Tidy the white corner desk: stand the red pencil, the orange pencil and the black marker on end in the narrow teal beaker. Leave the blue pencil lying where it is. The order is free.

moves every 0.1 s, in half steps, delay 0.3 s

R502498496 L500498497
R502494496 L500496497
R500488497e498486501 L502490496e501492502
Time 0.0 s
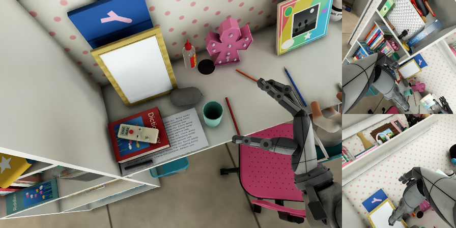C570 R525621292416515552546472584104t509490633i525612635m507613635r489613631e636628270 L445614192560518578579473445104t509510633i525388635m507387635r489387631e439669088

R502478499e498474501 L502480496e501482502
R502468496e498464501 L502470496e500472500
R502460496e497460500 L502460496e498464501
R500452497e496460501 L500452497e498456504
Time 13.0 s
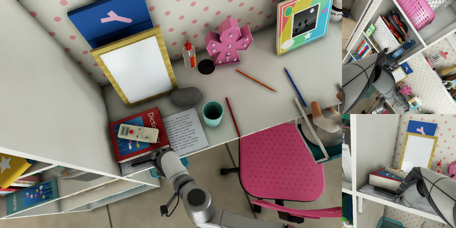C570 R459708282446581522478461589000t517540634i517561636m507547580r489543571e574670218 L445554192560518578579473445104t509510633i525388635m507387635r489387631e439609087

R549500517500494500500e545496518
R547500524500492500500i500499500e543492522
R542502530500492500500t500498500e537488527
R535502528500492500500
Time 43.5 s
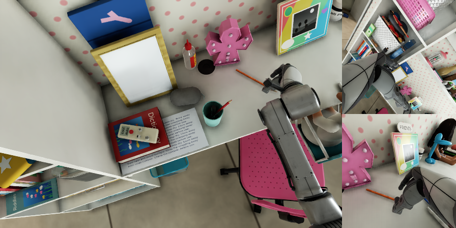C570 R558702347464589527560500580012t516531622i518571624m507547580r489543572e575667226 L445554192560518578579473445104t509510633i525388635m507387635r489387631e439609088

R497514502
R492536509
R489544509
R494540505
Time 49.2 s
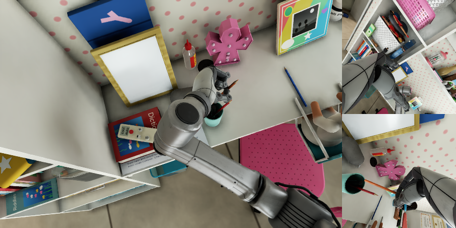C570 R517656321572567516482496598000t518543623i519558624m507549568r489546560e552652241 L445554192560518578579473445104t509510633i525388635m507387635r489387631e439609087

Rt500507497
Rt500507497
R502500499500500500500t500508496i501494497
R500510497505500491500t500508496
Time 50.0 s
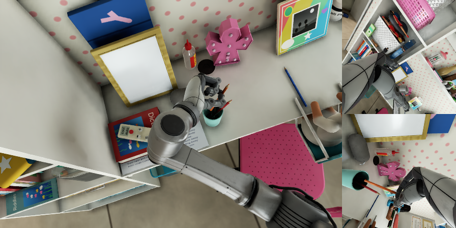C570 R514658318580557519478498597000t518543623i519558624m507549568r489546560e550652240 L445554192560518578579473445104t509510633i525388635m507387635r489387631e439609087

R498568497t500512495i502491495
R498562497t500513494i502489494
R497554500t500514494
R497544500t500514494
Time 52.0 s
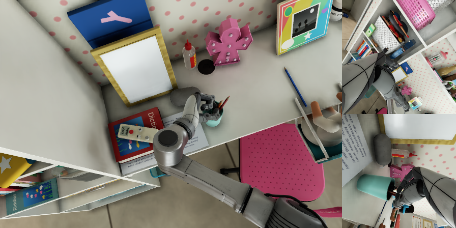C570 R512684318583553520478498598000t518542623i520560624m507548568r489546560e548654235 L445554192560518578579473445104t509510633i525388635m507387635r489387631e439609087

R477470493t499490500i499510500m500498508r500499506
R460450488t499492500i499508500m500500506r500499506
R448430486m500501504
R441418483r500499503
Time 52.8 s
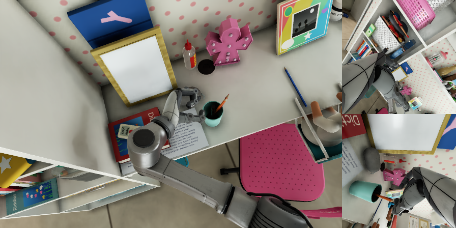C570 R497665315583553520478498598018t516527622i518575624m507547580r489543571e535645236 L445554192560518578579473445104t509510633i525388635m507387635r489387631e439609087

R489476496
hold
hold
hold
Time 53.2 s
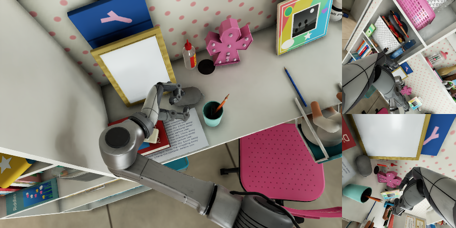C570 R490654313583553520478498598018t516527622i518575624m507547580r489543571e529640237 L445554192560518578579473445104t509510633i525388635m507387635r489387631e439609087

hold
hold
hold
hold
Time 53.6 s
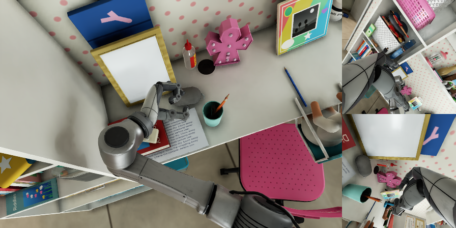C570 R490654313583553520478498598018t516527622i518575624m507547580r489543571e528639237 L445554192560518578579473445104t509510633i525388635m507387635r489387631e439609087

hold
hold
hold
hold
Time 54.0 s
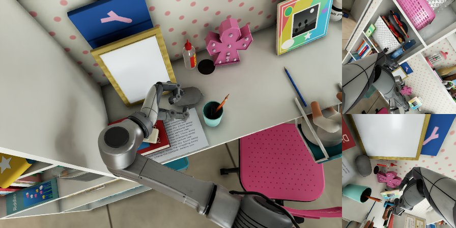C570 R490654313583553520478498598018t516527622i518575624m507547580r489543571e528639237 L445554192560518578579473445104t509510633i525388635m507387635r489387631e439609087

done
